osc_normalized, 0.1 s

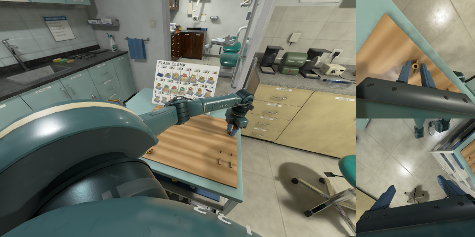R 384 -244 325, 0 0 -100, 0 100 0, 110. L 595 243 28, 0 -1 -100, -44 -90 0, 26. Base. Head 50 40. Camera 83 65 516, 49 59 -65, 77 -64 0

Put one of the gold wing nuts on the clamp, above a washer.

[0.000, 0.000, 0.000, 0.000, 0.000, 0.000, -1.00, 0.001, -0.002, -0.005, 0.000, 0.000, 0.000, 0.52, 0.000, 0.000, 0.000, 0.000, 0.000]
